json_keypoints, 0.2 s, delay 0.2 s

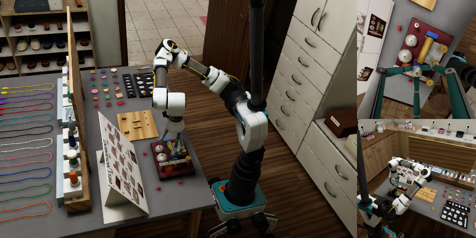R 455 18 118, 0 1 -100, -99 12 0, 27, tips 0 -18 199, 18 11 199, -18 11 199. Base. Camera 758 982 1228, -23 -71 -67, -96 26 6
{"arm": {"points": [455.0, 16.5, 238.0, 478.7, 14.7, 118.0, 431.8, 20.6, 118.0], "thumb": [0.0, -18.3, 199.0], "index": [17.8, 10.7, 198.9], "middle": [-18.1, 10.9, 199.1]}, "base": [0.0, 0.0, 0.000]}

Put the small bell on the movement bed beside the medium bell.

{"arm": {"points": [496.4, -81.9, 233.5, 511.7, -77.8, 113.5, 480.4, -86.0, 113.5], "thumb": [0.0, -12.5, 197.8], "index": [9.8, 6.0, 196.5], "middle": [-10.0, 5.3, 196.8]}}
